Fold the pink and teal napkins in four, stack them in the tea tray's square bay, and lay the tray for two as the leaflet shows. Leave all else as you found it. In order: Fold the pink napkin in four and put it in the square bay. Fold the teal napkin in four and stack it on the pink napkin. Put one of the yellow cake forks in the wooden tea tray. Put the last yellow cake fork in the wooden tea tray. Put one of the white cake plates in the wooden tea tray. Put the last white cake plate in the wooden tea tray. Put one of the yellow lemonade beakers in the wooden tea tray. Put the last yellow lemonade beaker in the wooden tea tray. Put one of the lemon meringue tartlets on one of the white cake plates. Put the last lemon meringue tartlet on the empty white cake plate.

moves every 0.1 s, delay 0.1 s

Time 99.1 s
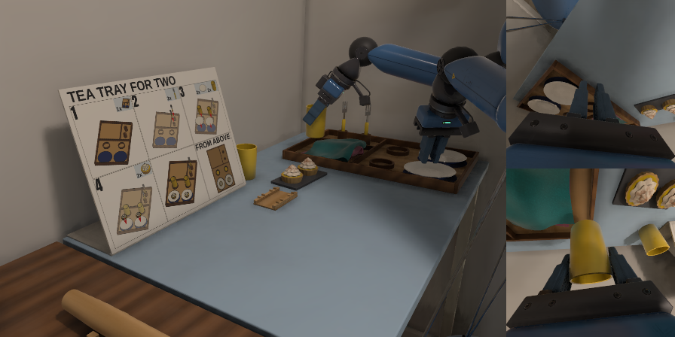C519 R544571561447582522461500408060e646533519 L601579492500594535400501497016e604530392

R562500520500514500500
R562500519500514500500
R563499519501513499500
R563499520501513499500
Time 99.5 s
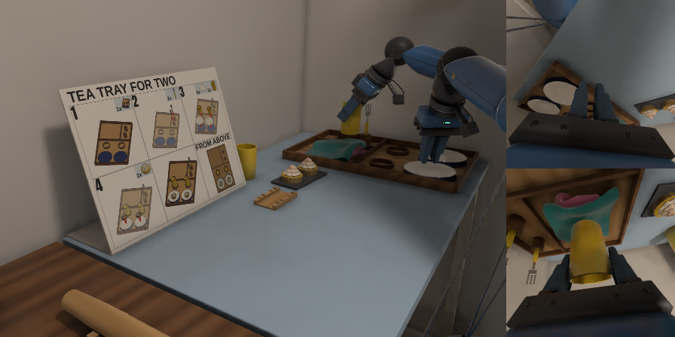C519 R571571569453582532443499418060e666537513 L601579492500594535400501497016e604530392

R562500519500513500500
R562506519500513500500
R560513518501512499500
R546524514501509499500
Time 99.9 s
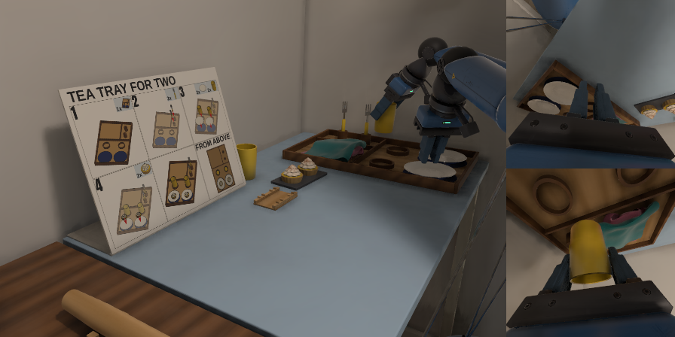C519 R598572577459582540429499430060e681537504 L601579492500594535400501497016e604530392

R530533509500505500500
R515526504500502500500
hold
hold
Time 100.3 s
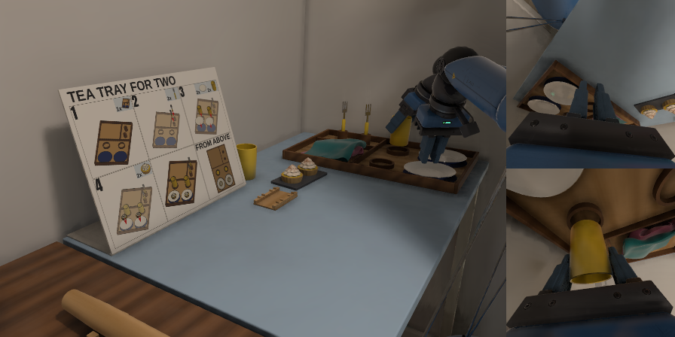C519 R610583580462582543425500434060e686536496 L601579492500594535400501497016e604530392

R500500500
hold
R500505500
R500511499501501500500
R500514499
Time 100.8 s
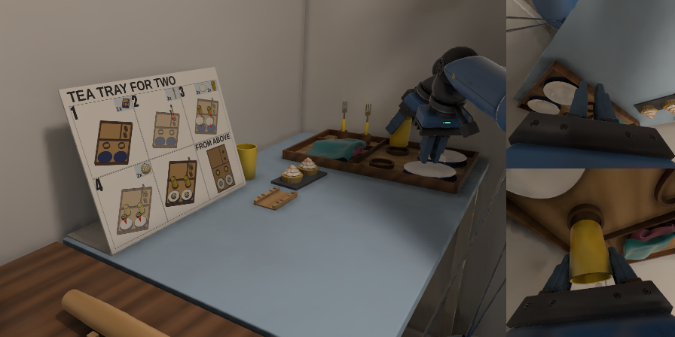C519 R610584580462582543425500434060e686536497 L601579492500594535400501497016e604530392

R500514499500500500500
R500508500
R500502500
hold
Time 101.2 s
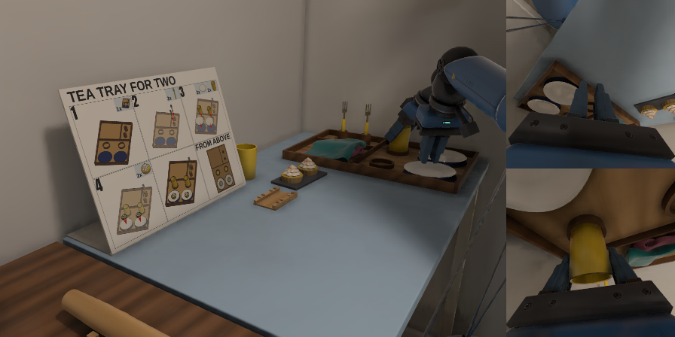C519 R610590580463582544424500435060e686536496 L601579492500594535400501497016e604530392

hold
R500500500500500500514
hold
hold
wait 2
